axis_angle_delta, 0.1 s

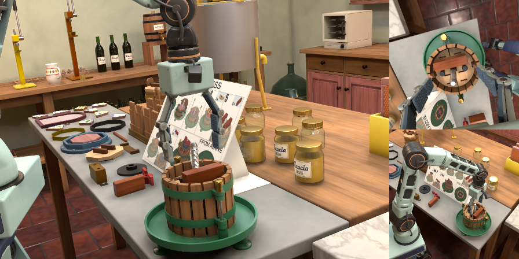R 466 -20 206, 1 1 -100, -91 -42 -1, 102. Base. Camera 426 -911 493, 5 96 -27, 99 -8 -9

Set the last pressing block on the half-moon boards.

position: -2.4 4.3 -0.7; rotation: 0.00 0.00 1.00 0.5; gripper: 10.2
